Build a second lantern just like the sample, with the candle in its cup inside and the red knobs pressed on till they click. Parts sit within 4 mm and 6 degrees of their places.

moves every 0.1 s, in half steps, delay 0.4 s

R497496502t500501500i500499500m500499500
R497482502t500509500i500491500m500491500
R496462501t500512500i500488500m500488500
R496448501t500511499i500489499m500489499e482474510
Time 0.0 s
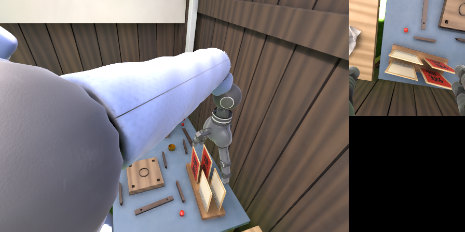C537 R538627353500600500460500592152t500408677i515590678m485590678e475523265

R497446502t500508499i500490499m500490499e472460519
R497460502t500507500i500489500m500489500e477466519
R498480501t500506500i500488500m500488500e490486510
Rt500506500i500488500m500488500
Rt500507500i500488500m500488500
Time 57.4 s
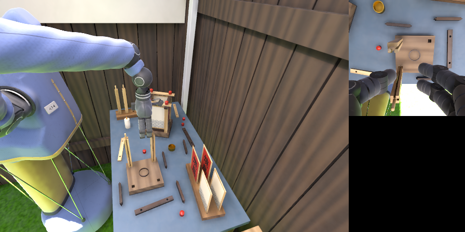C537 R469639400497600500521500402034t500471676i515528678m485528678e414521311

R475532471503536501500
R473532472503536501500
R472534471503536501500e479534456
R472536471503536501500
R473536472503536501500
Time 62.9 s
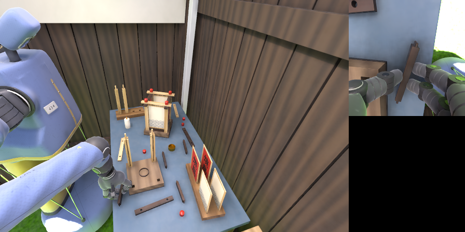C537 R441706363509599512405512471008t500482676i515517677m485510678e395589259

R497450502
R498422504500498500500
R502400506500496500500e474464494
R502390510500492500500e477450502
R504390517498486501500
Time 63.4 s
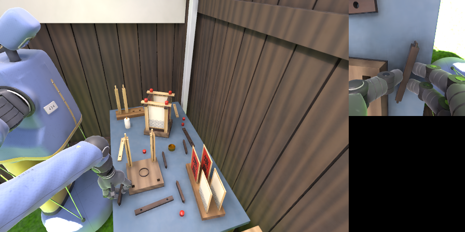C537 R441704363509599512405512471008t500482676i515517677m485510678e394588259

R509392523499478503500
R515394529501472502500
R516402533500468500500e509450520
R516412537498464501500e517440527
R517422539498462501500e513430532
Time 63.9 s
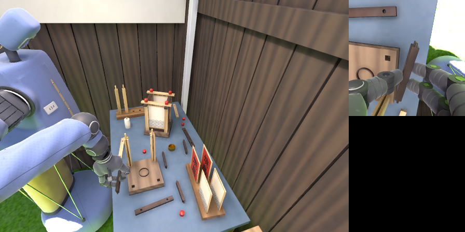C537 R442679365509599512407513465008t500482676i515516677m485510678e389577259

R517432539500462500500e509436530
R516440537500462500500e512450528
R516448537501464502500e519462528
R516454537501464502500e516460530
R518456536500462500500e508442536
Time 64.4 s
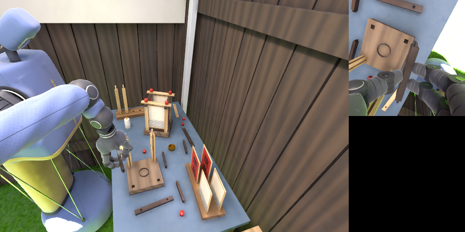C537 R446654373504599514422512439008t500482676i515516677m485510678e393560266

R516460537500462500500e511448536
R515462539502464499500e517464535
R515470536502464499500
R517472535500464500500
R516474537500464500500
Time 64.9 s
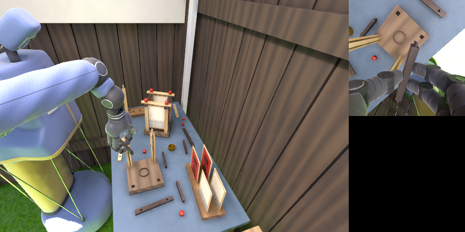C537 R451641383499599514448512415008t500482676i515516677m485510678e397545277

R515478539500464500500
R516480537499464498500
R515484536501464497500e523476540
R515490536502464499500e523478540
R513496537500464500500
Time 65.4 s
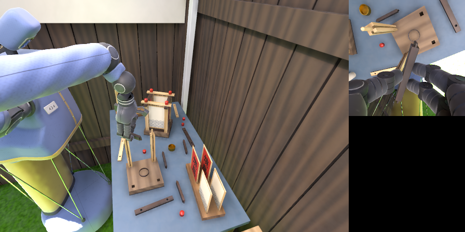C537 R456633392494599513480512403008t500482676i515516677m485510678e404535288

R515506536500466500500
R512518531502470499500
R506526520502482499500
R500526507
R498514501
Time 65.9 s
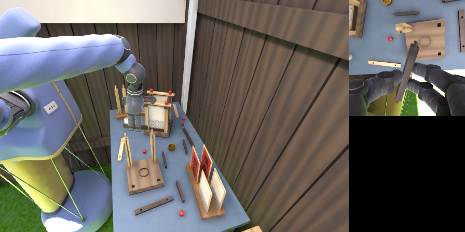C537 R460630402490599510515512402008t500482676i515516677m485510678e411528300

hold
hold
hold
R497498502500498500500
R497498502
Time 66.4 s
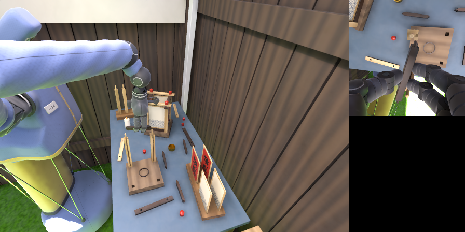C537 R462636406488599509529512405008t500482676i515516677m485510678e417529304

R497498502500496500500
Rt500507497m500491496
R499498503497496499500
R498498501497496499500
R497498502500496500500
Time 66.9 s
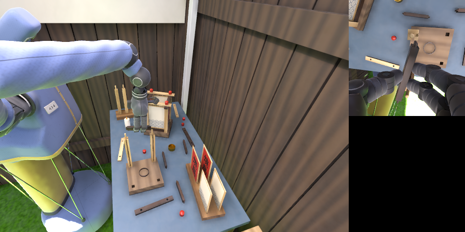C537 R462636406488599509530513405008t500482676i515516677m485510678e417529304

hold
R498498501500496500500
hold
R498498504500496500500
R497498502
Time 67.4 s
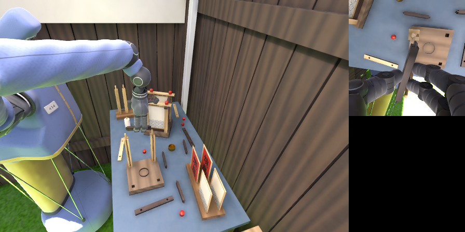C537 R462636406488599508533512406008t500482676i515516677m485509678e417529305

R497498502500496500500
hold
R498498501499496498500
hold
R497498502500496500500
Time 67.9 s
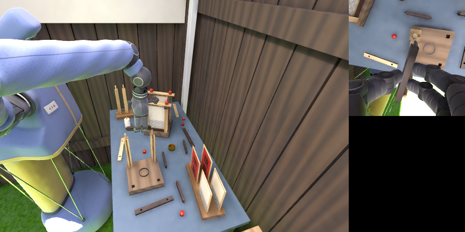C537 R462636406488599508536512408008t500482676i515516677m485509678e417529305

hold
R497498502500496500500
hold
R497500502500498500500
R498504501500498500500
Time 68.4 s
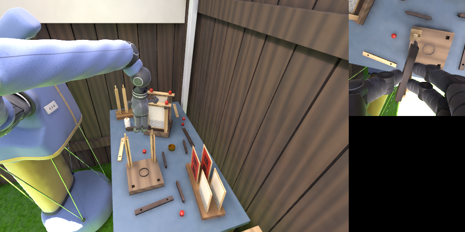C537 R462636406488599508540512409008t500482676i515516677m485509678e418529306

R498506501e501500502
R499506503e501500502
R498506504e504506499
R497508502e505510497
R497508502
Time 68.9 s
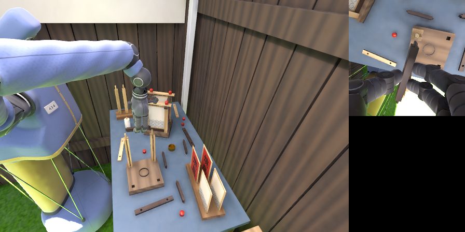C537 R462637406487599507542512410008t500482676i515516677m485509678e418529306

R497508502
R498508504
R499506503
R498506501
R498508501
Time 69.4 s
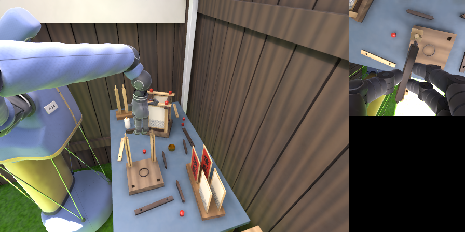C537 R462640406487599507542512410008t500482676i515516677m485509678e419529306

R497508502
R497508502
R497506502
hold
hold
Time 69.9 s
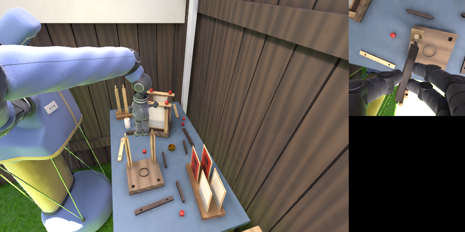C537 R462643406487599508542512410008t500482676i515516677m485509678e420531306

hold
R498498501497498499500
R499498503494496499500
R499498503492494498500
R499498503489490498500
R499498503489490498500
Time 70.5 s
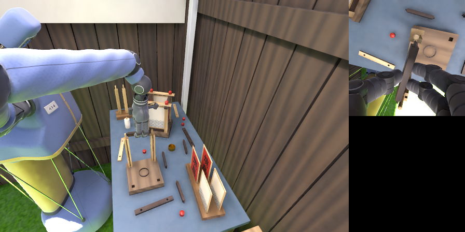C537 R462644406487599508542512410008t500482676i515516677m485509678e420532306

R499498503491494497500
hold
R498496501497498499500
hold
hold
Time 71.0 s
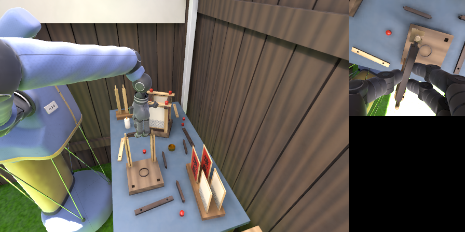C537 R463645405488599499548505412008t500482676i515516677m485509678e423528313

hold
R497498502
R498500501
R498502501
hold
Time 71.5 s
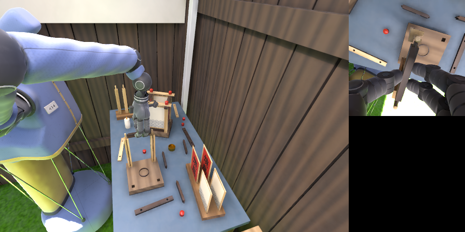C537 R463645405489599496550502413008t500482676i515516677m485509678e423526315

R497502502
R498504504
R498506504
R497506502
R497506502
R498504501
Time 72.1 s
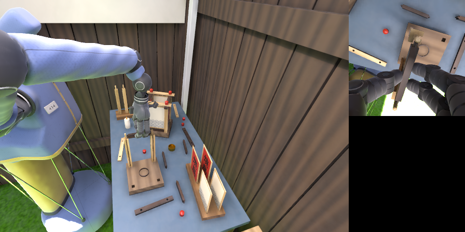C537 R463646405489599496550502413008t500482676i515516677m485509678e424527315

R498502501
hold
hold
hold
R497512502499500498500
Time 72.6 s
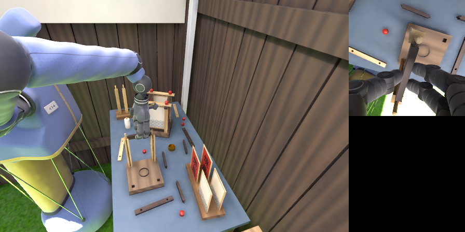C537 R463648405489599496550502413008t500482676i515516677m485509678e425528315

R498528504495500496500
R496544505491498494500e524506527
R497552507487498492500
R496556505487498492500
R495558503487498492500
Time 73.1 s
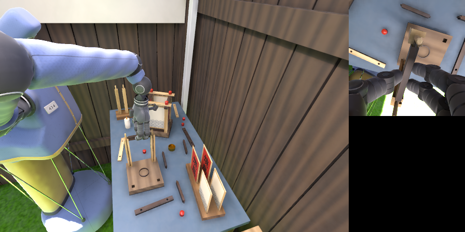C537 R463650405490599496550501413008t500482676i515516677m485509678e425529315

R495558503488500494500
R495558503491500494500e534524535
R497558502e530528523
R497558502
R498558501
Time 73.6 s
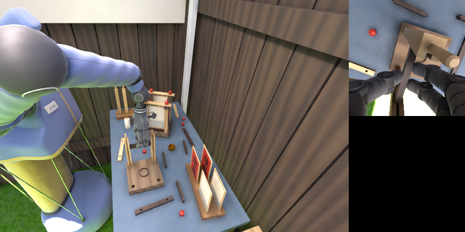C537 R462665406496599484551489415008t500482676i515516677m485509678e434531326

R498560501
R498558501
R497554502e523538506
R497548502e520532508
R498538501
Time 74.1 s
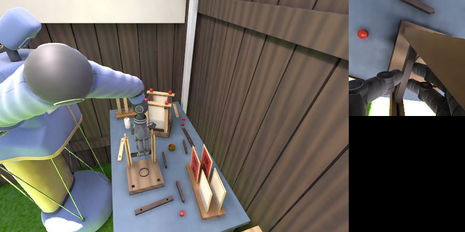C537 R462682406497598481550485415008t500482676i515516677m485509678e443539332

R498528501
R498518501
hold
hold
hold
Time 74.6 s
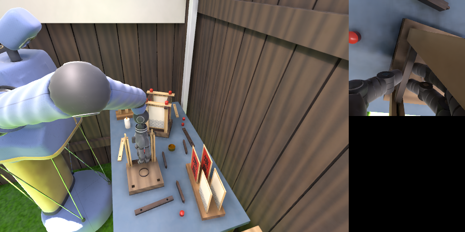C537 R462696406497598482550485415008t500482676i515516677m485509678e449549334

Rt500506498m500493497
Rt500502499i500498499m500497499
Rt500499500i500501500m500501500
Rt500498500i500502500m500502500
Rt500497500i500503500m500503500
Rt500496500i500504500m500504500
Rt500497500m500504500
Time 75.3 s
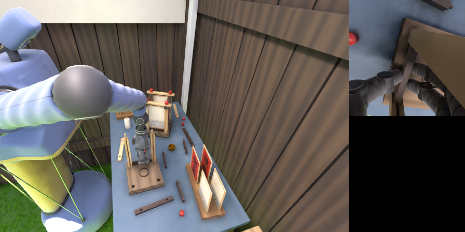C537 R462698406498598482550485415009t500481676i515516677m485509678e450551334

Rt500499500i500501500m500509500
Ri500501500
hold
hold
hold
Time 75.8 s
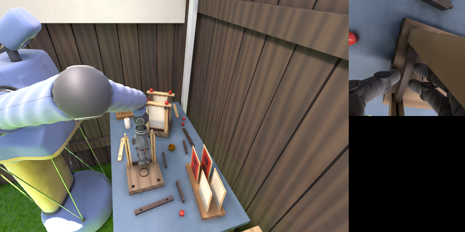C537 R462698406498598482550485415018t500477676i515520677m485514678e450550334

R498478501t500493500i500508500m500508500
R498454501
R498426504
R498406504e460442489
R498396501e453434489
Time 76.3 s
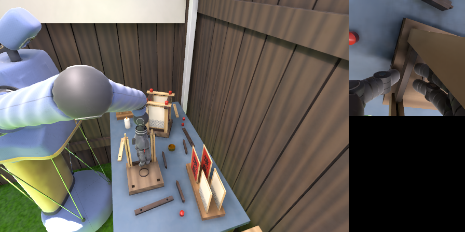C537 R462698406498598482550485415022t500477676i515521678m485521678e450550334

R498392501
R499390503
R497392507
R492398523e460444509
R484408543500498500500e467448523
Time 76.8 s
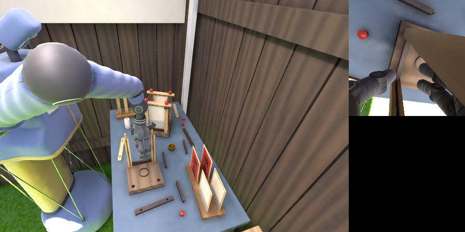C537 R462678406498598482550485415036t500470676i515529678m485529678e441537331

R475422566501498502500e481458535
R469436582503498501500e492466545
R466450592503496501500e499472552
R465458593504496502500e504478555
R463464594506496501500
